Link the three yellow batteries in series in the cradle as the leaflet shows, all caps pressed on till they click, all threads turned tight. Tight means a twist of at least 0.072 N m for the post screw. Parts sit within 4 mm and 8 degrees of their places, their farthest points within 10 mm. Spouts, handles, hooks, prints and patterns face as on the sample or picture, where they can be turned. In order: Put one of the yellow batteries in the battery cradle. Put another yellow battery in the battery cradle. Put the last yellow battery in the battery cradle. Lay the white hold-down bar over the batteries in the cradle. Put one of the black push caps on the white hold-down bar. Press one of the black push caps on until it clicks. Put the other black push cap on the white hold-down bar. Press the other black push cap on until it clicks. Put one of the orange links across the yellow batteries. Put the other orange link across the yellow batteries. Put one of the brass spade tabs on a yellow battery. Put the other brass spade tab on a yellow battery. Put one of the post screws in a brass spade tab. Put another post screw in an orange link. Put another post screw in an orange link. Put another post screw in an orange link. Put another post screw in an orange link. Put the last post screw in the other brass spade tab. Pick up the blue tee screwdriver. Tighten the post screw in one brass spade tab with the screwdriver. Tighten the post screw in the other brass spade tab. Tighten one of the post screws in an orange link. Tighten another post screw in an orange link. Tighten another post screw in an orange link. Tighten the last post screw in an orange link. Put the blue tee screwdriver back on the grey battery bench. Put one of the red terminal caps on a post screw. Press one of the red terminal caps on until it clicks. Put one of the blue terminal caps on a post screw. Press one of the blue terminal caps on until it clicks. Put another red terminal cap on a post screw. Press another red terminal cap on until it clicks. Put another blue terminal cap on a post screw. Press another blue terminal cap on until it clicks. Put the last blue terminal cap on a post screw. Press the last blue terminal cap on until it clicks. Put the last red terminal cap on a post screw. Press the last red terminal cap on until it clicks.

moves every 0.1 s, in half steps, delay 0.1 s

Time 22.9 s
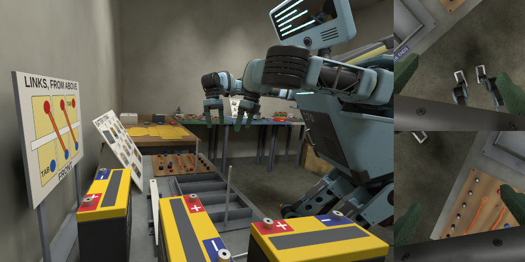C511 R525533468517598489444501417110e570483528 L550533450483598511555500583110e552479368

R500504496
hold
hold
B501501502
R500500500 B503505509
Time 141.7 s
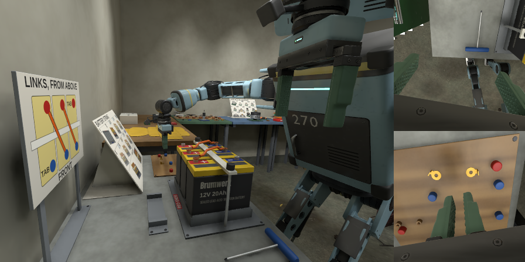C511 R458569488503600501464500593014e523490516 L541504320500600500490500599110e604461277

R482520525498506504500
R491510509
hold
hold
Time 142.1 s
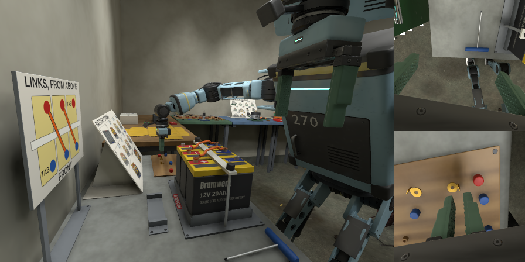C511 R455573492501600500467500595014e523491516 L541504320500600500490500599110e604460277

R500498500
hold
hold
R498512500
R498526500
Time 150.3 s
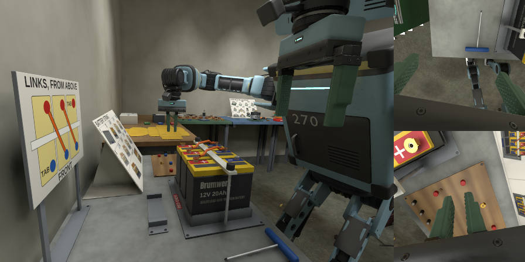C511 R473537442501600500400501498016e516479506 L541504320500600500490500599110e604460277

R466578564500526500500
R466582564500526502500
R468582564500526502500
R470580562500524500500e502520504
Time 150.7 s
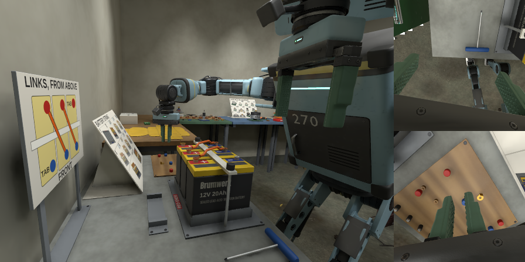C511 R465554456500600500402500518016e518486510 L541504320500600500490500599110e604460277

R470574556500522500500
R473564550502520502500
R482548537502516502500
R488530523500510500500
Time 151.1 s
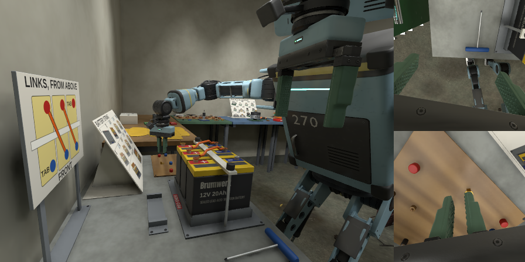C511 R459569468500600500406500533016e518490510 L541504320500600500490500599110e604461277

R493514510
hold
hold
hold
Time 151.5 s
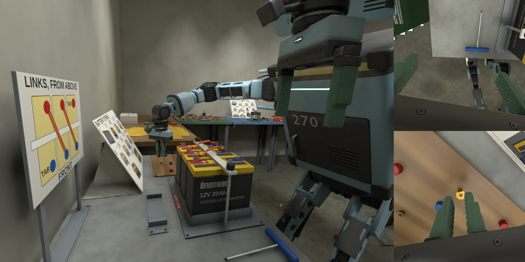C511 R458572470500600500407500536016e518491510 L541504320500600500490500599110e604461277

R500512500500506500500
R500526500500512500500
R500540500500512500500
R500544500500512500500
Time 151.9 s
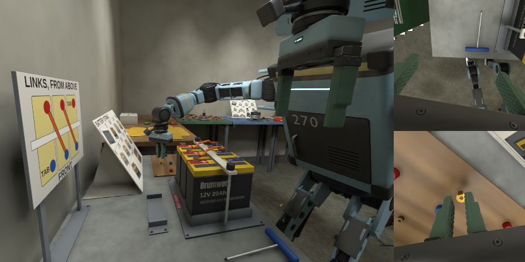C511 R458577470500600500409500542016e517493508 L541504320500600500490500599110e604461277

R500536500
R500522500
hold
R500502500
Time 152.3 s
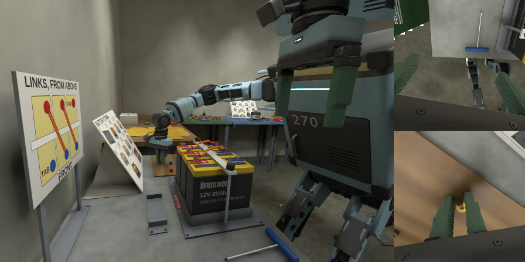C511 R458583470500600500411500545016e517495507 L541504320500600500490500599110e604461277

hold
hold
R500500500500500500484
hold
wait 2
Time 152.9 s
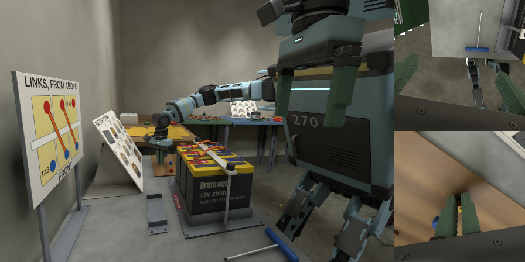C511 R458583470500600500411500545007e517495507 L541504320500600500490500599110e604461277

hold
hold
R502488498
R504474496500496500500
R511454489500486500500e507474512
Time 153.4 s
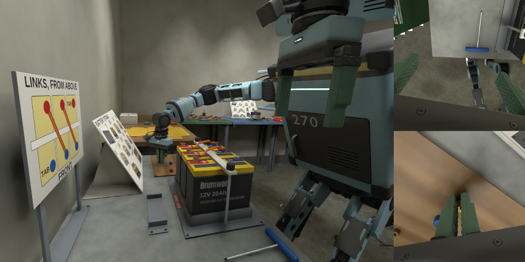C511 R458580470500600500410500544007e517494508 L541504320500600500490500599110e604461277

R520436477500476500500
R530426466500466500500
R541422459500456500500
R543418453500450500500
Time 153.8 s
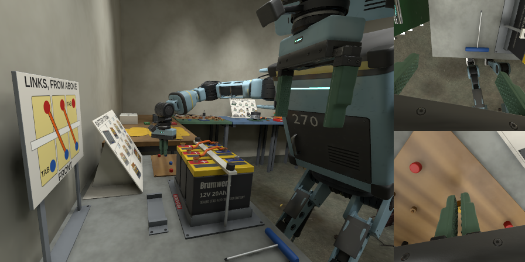C511 R465565463500600500402500520007e520488512 L541504320500600500490500599110e604460277

R545420453500450498500
R545422453500450498500
R543422453500450500500e500472500
R543420453500450500500
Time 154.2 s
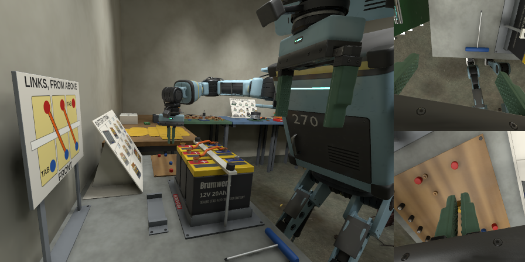C511 R475547453499600500402499482007e521483514 L541504320500600500490500599110e604460277

R545420451500450498500
R550430447500450498500
R552444445500450498500
R556460438500450500500
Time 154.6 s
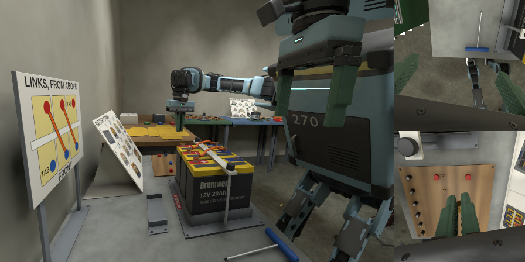C511 R486532441500600500416500446007e519478511 L541504320500600500490500599110e604460277

R563476432500450500500e476482464
R569490428500450500500e475482458
R569498426500450500500e475486452
R571502424498450498500e472488444
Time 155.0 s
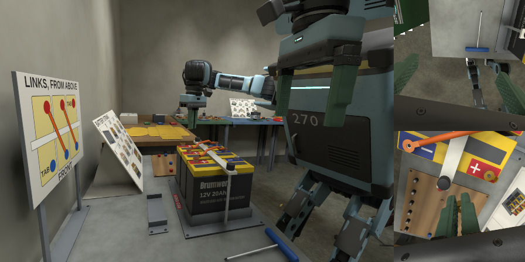C511 R500529426499600501443500418007e513474501 L541504320500600500490500599110e604460277

R571500424498450498500
R573498425500450498500
R571500424500450500500
R571500424498450500500e478486414
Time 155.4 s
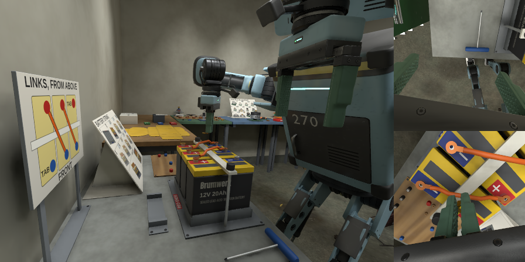C511 R516529409499600501477500403007e507472485 L541504320500600500490500599110e604460277

R571500424498450500500
R569502426500452500500
R567506432500454498500
R552512445498464498500
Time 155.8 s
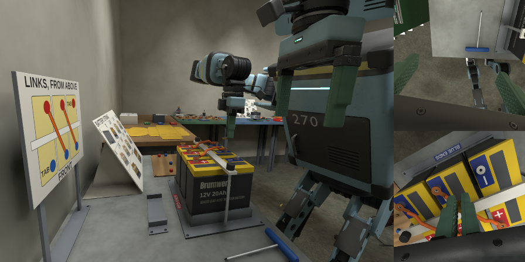C511 R531529393499600501514501401007e504471465 L541504320500600500490500599110e604460277

R537520460498474500500
R521520479498484500500e500504470
R509518493
R502510498
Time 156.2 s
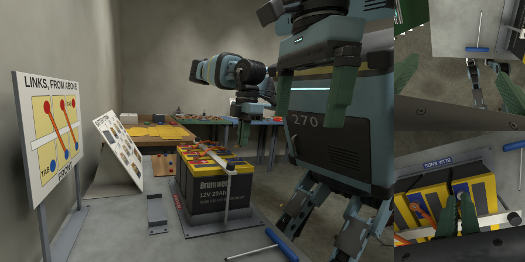C511 R537533388499600499527500404007e504472457 L541504320500600500490500599110e604461277

hold
hold
hold
R500506500
R500514502502500502500
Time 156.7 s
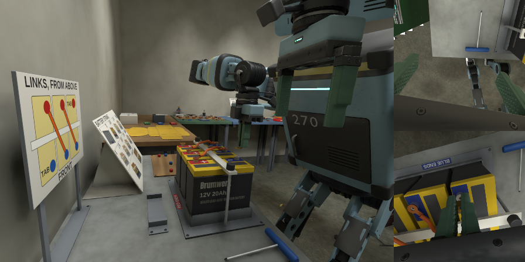C511 R537534388499600499527500404007e503473457 L541504320500600500490500599110e604461277

R500520502
R500522502
R500520500500502502500
R500516500
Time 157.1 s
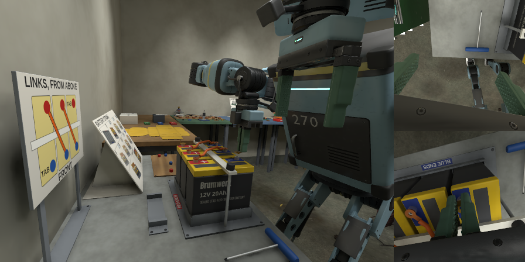C511 R537539388498600500527501404007e503475456 L541504320500600500490500599110e604461277

hold
R500504500
hold
R500500500
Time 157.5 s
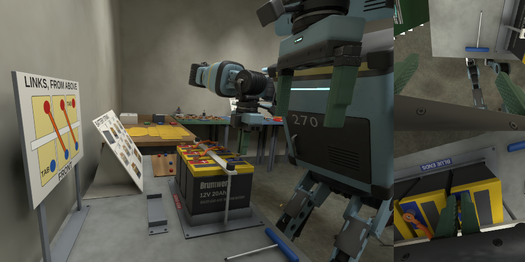C511 R537540388498600500526501404007e503476456 L541504320500600500490500599110e604461277

hold
R500502500
R500504500
R500504500
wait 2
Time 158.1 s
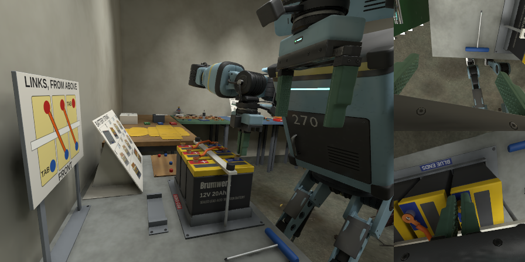C511 R537541388498600500526501404007e503476456 L541504320500600500490500599110e604461277

hold
R500500500502500500510
R500500500502500500509
hold
hold
